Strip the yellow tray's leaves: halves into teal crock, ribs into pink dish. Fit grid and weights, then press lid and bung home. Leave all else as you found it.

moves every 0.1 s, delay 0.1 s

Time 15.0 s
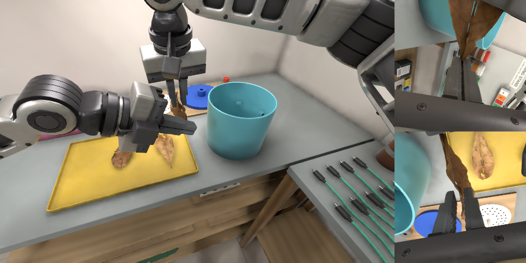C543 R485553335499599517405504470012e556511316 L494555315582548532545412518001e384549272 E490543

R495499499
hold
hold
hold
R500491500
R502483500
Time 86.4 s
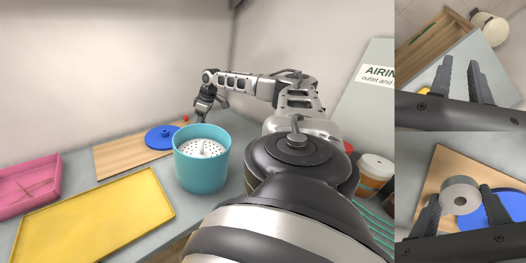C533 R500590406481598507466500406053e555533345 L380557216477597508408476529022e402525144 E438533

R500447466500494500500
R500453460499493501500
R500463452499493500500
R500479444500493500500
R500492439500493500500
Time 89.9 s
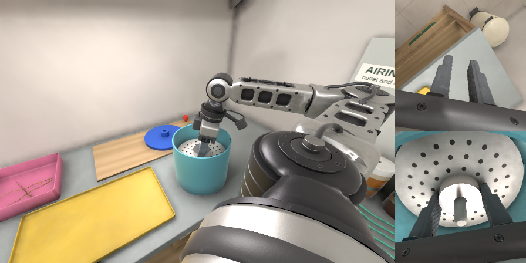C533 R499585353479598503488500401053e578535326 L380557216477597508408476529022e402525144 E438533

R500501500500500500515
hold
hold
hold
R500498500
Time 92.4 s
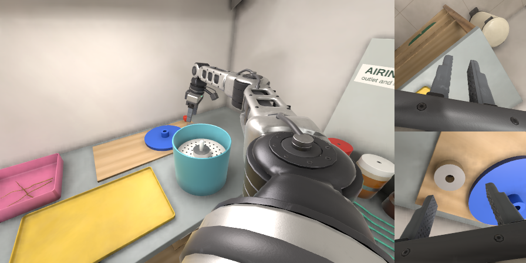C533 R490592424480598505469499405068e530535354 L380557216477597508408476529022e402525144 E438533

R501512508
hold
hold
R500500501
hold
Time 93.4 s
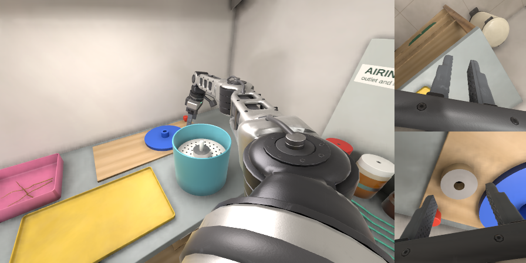C533 R490600427480598507468500405068e522539354 L380557216477597508408476529022e402525144 E438533

R501518500
R500514500
hold
R500502500
hold
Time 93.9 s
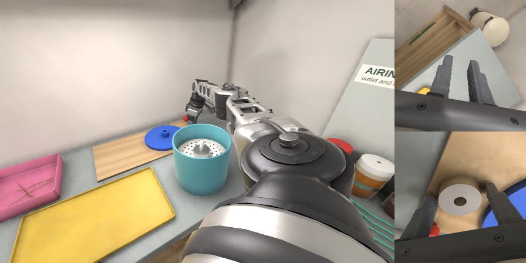C533 R490607427480598507468500405068e519543354 L380557216477597508408476529022e402525144 E438533

R500500500500501500460
R500500500500500500460
R501500500500500500460
R501500500500500500490
R500500500500500500490
R500500500500500500490
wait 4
R500492500
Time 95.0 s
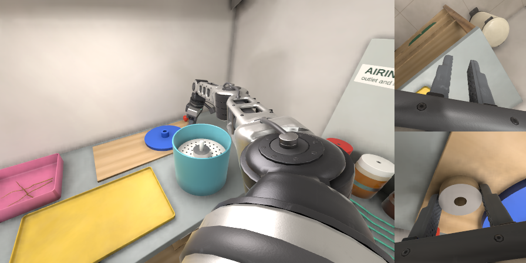C533 R490608427480598507468500405053e520543354 L380557216477597508408476529022e402525144 E438533

R500483499
R501471493500499500500
R502463485500498500500
R504461475500497500500
R505463467499496500500
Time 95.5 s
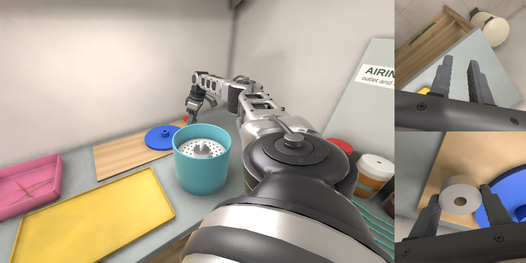C533 R491597424480598507469500405053e530538354 L380557216477597508408476529022e402525144 E438533

R505463461499495500500
R505459458500494501500
R505457456500493501500
R505457455499494500500
R506463452499494500500e525499487
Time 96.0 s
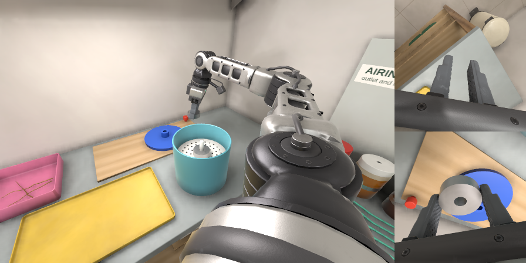C533 R493576403480598506478501402053e552532347 L380557216477597508408476529022e402525144 E438533

R507471447499494500500e526503486
R508481443499494500500e526503484
R507491440499495500500e527503481
R507497441499495501500e526503480
R507499445499495501500e521505480
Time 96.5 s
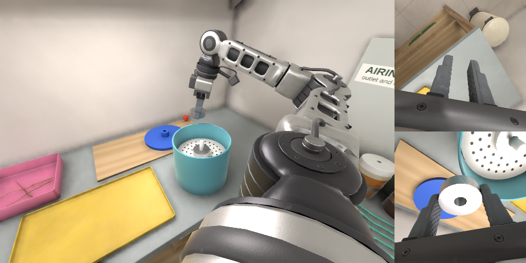C533 R497562374480598503487501401053e567532338 L380557216477597508408476529022e402525144 E438533

R506503455499496500500
R504508468
R501512482
R500515493499499500500
R500512499
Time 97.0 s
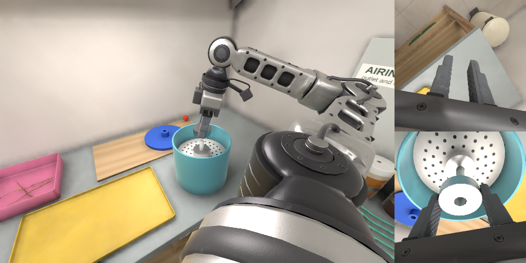C533 R499565353479598502492500400053e576534329 L380557216477597508408476529022e402525144 E438533

hold
hold
R500499500
R499502501
R499505501
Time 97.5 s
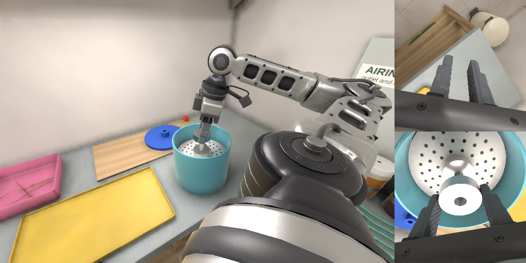C533 R499569353479598501493500400053e576534328 L380557216477597508408476529022e402525144 E438533

R500505500
R500505499
R500505500
R500504500
hold
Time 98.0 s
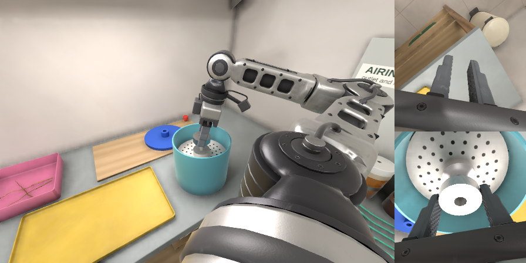C533 R499572353479598501493500400053e577534328 L380557216477597508408476529022e402525144 E438533

hold
R500499500
hold
R500500500
R500505500
R500511500
R501514500
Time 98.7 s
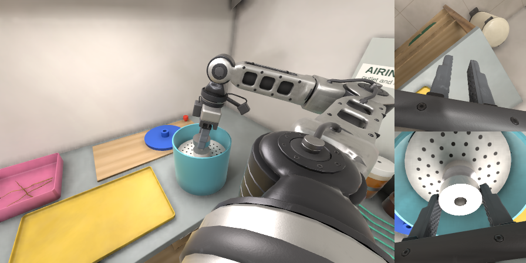C533 R499575353479598501493500400053e577533328 L380557216477597508408476529022e402525144 E438533

R501513499e502503497
R500509499 Le501498498
R500505500
R500502500
hold
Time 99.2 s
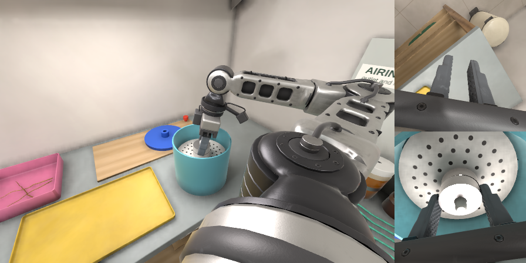C533 R499580353479598501493500400053e578533327 L380557216477597508408476529022e403524144 E438533

hold
R500501500500500500515
hold
hold
hold
R500498500
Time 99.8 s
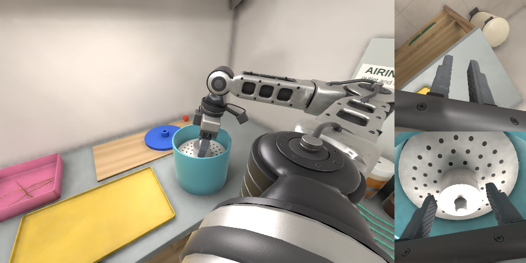C533 R499581353479598502493500400068e578533326 L380557216477597508408476529022e403524144 E438533

R500492500e499504501
R500483500
R500471500
R497463503500500500490
R486466517500500501500
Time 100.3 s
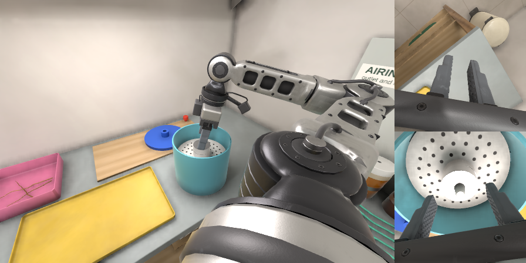C533 R499571353479598502493500400068e577534328 L380557216477597508408476529022e403524144 E438533

R474476533500500502500
R466488544500500502500
R462497549500501503500
R461501550500501503500
R462503550501501503500
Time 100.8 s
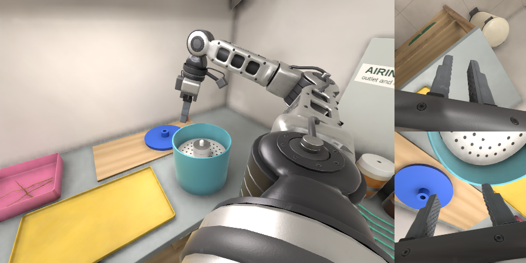C533 R484562374475597501492499400058e561532342 L380557216477597508408476529022e403524144 E438533

R463508550
R464515548501500503500e457499515
R469530541e464501511
R476544534502501502500e472506508
R482551527e477510505
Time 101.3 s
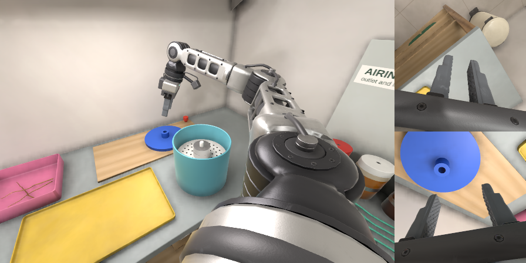C533 R465572398471596501492499400058e538532352 L380558216477597508408476529022e403525144 E438533

R485549521e478512503
R490537514501500501500e484509502
R495524509
R498511505
hold
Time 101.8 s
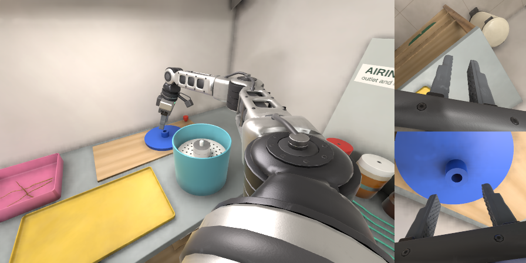C533 R459591407470595502492500400058e527537354 L380557216477597508408476529022e403524144 E438533

hold
hold
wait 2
R500508500
R500516500
R500521500500500501500
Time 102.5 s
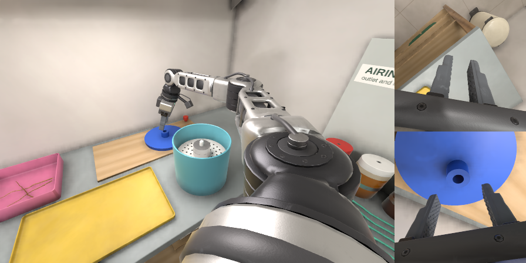C533 R459592407470595503492500400058e527537354 L380557216477597508408476529022e403524144 E438533

R500522500
R501520500
R500516500
R500509500
hold
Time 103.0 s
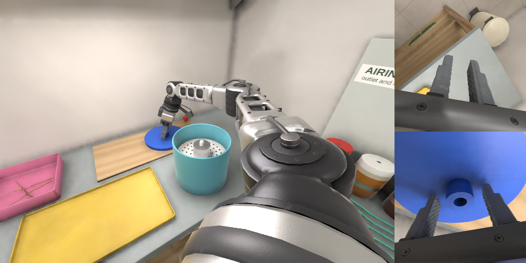C533 R459603407469595503492500400058e526541354 L380557216477597508408476529022e403524144 E438533

hold
R501500500500500500460
R500500500500500500460
R500500500500500500460
R500500500500500500490
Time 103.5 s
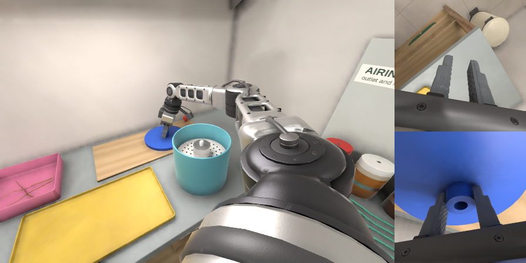C533 R459604407469595503492500400035e526541354 L380557216477597508408476529022e403524144 E438533

R500500500500500500490
R500500500500500500490
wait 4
R500492500
R500483500
R502470498
R504460495
R508452490
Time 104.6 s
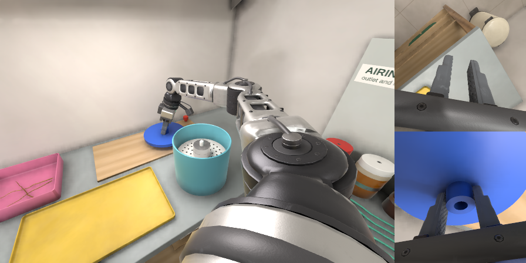C533 R460597406469595503492500400035e528539354 L380557216477597508408476529022e403524144 E438533

R511447486
R512445483
R514446481
R519454474
R526465466
